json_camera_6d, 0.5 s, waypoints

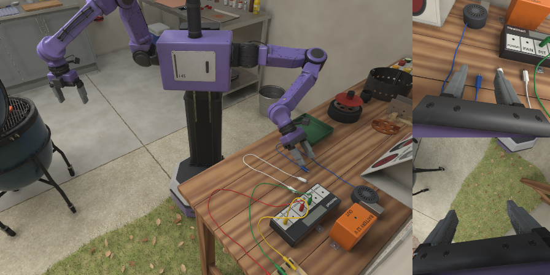R -548 -157 1044, 3 76 65, 99 5 -11, 94. L 395 84 1003, 50 86 -7, -79 42 -45, 52. Base. Camera 1644, -3 -76 -65
{"right": {"position": [-0.548, -0.157, 1.044], "rotation": [0.117, -0.652, 0.749, 0.993, 0.052, -0.110], "gripper": 0.094}, "left": {"position": [0.395, 0.084, 1.003], "rotation": [0.353, -0.281, -0.892, -0.788, 0.425, -0.446], "gripper": 0.052}, "base": [0.000, 0.000, 0.000]}

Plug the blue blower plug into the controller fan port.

{"right": {"position": [-0.548, -0.157, 1.044], "rotation": [0.118, -0.652, 0.749, 0.992, 0.053, -0.110], "gripper": 0.094}, "left": {"position": [0.397, 0.115, 1.030], "rotation": [0.350, -0.280, -0.894, -0.793, 0.420, -0.442], "gripper": 0.027}, "base": [0.000, 0.000, 0.000]}
